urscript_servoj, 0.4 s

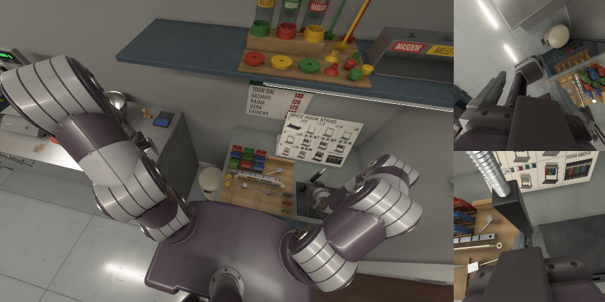R joints 37 57 42 93 -34 -55 -9, 430 -338 139, 71 4 -70, 5 -100 -1, 16. L joints 50 5 24 117 0 33 -1, 254 421 392, 0 1 -100, 76 -65 0, 94. Torso joints 967. Base. Camera 9 16 979, 52 13 -85, 24 -97 0
servoj([0.6437, 0.9943, 0.7300, 1.6243, -0.5976, -0.9590, -0.1559]) # right
rq_move(212) # right
servoj([0.8774, 0.0863, 0.4150, 2.0490, -0.0033, 0.5823, -0.0109]) # left
rq_move(0) # left
set_torso([0.967])
set_base([0.000, 0.000, 0.0000])

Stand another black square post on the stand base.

servoj([0.6439, 0.9939, 0.7285, 1.6242, -0.5985, -0.9557, -0.1546]) # right
rq_move(164) # right
set_base([0.000, 0.000, 0.0002])
